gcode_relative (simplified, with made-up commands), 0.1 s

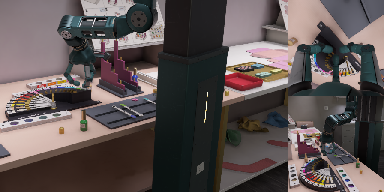R 330 43 82, 0 1 -100, -13 99 1, 20, tips 0 -18 136, 16 9 136, -16 9 136. Base. Camera -746 1039 564, 58 -74 -33, -78 -63 4

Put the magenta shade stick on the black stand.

G91 G1 X-9.6 Y-20.8 Z-1.8 A0.2 B0.0 C-2.4 S19.8
